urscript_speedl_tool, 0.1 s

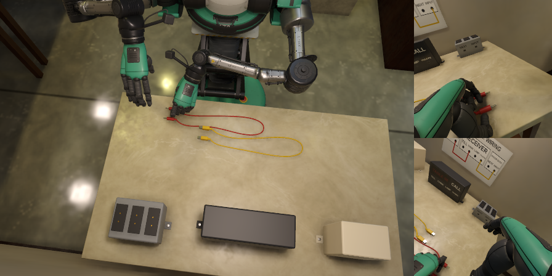R -174 787 468, 9 99 -9, -3 -9 -100, 96, tips 15 -12 123, 21 106 124, 4 106 125, -13 107 122, -28 104 102. L -131 1015 510, -41 91 -5, 14 11 98, 12, tips 17 -27 106, 18 -66 108, 6 -44 74, -10 -40 66, -21 -39 60. Base. Camera 1027, 0 93 36, 100 0 0

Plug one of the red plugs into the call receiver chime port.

speedl(in_tool([0.000, 0.000, 0.000, 0.00, 0.00, 0.00]), a=5) # right
rq_move(0) # right
set_thumb([0.000, 0.000, 0.000]) # right
set_index([0.000, 0.000, 0.000]) # right
set_middle([0.000, 0.000, 0.000]) # right
set_ring([0.000, 0.000, 0.000]) # right
set_little([0.000, 0.000, 0.000]) # right
speedl(in_tool([-0.005, 0.005, 0.016, 0.00, 0.00, 0.00]), a=5) # left
rq_move(221) # left
set_thumb([0.000, 0.000, 0.000]) # left
set_index([0.000, 0.000, 0.000]) # left
set_middle([0.000, 0.000, 0.000]) # left
set_ring([0.000, 0.000, 0.000]) # left
set_little([0.000, 0.000, 0.000]) # left
set_base([0.000, 0.000, 0.00])
